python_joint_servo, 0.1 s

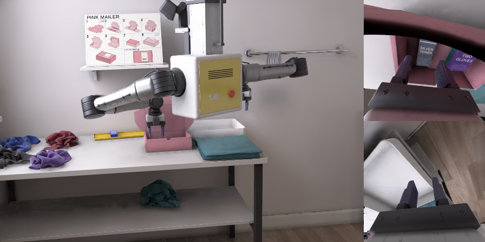R joints 82 114 -97 137 82 -79 83, 219 -489 144, 0 0 -100, -86 -51 0, 34. L joints 70 33 -96 136 67 -90 72, 300 87 78, 0 -1 -100, -53 -85 1, 54. Torso joints 315. Base. Camera -1405 1328 591, 75 -63 -21, -64 -76 -3
right.servo_j([1.438, 1.993, -1.688, 2.395, 1.436, -1.373, 1.445])
right.gripper.move(0.034)
left.servo_j([1.226, 0.572, -1.668, 2.376, 1.169, -1.579, 1.257])
left.gripper.move(0.054)
torso.move(0.315)
base.move(0.000, 0.000, 0.000)

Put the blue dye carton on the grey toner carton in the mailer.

right.servo_j([1.438, 1.993, -1.689, 2.397, 1.435, -1.373, 1.448])
left.servo_j([1.287, 0.656, -1.608, 2.399, 1.270, -1.590, 1.186])
left.gripper.move(0.055)
